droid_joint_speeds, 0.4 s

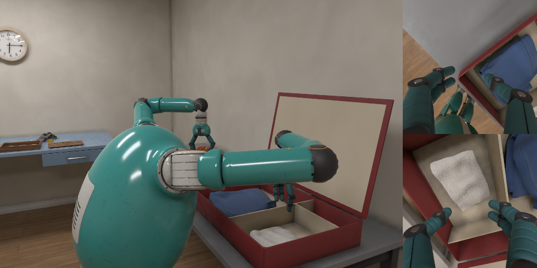R joints 102 61 -72 109 94 -88 -3, 470 -136 161, 4 0 -100, 28 96 1, 67, tips 0 -43 146, 12 42 146, -12 41 146. L joints 110 108 -77 127 -74 90 2, 368 364 247, 7 5 -100, 75 -66 2, 54, tips 0 36 146, 12 -35 147, -12 -35 146. Torso joints 437. Base. Camera -228 -946 608, 40 90 -18, 91 -41 0

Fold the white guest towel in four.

[-0.03, -0.10, -0.07, -0.16, -0.05, 0.05, -0.78, 0.45, 0.000, 0.000, 0.000, 0.000, 0.002, 0.000, 0.000, 0.000, 0.000, 0.00, 0.00, 0.00, 0.00, 0.00, 0.00, 0.00, 0.57, 0.000, 0.000, 0.000, 0.000, 0.000, 0.000, 0.000, 0.000, 0.000, 0.001, 0.000, 0.000, 0.000]
